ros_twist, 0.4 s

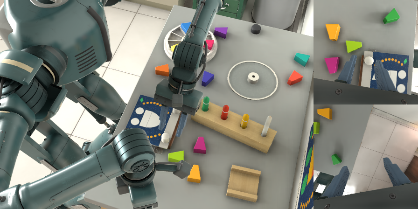R 382 -344 961, 4 2 -100, 53 -85 1, 72. L 365 -97 861, -5 -43 -90, -100 10 1, 38. Base. Camera 537 -687 1830, -19 55 -82, 94 33 -1

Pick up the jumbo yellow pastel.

right_twist: {linear: {x: 0.000, y: 0.000, z: 0.000}, angular: {x: 0.00, y: 0.00, z: 0.00}}
right_gripper: {position: 0.072}
left_twist: {linear: {x: 0.120, y: 0.061, z: 0.082}, angular: {x: 0.00, y: -0.01, z: 0.67}}
left_gripper: {position: 0.038}
cmd_vel: {linear: {x: 0.000, y: 0.000}, angular: {z: 0.000}}
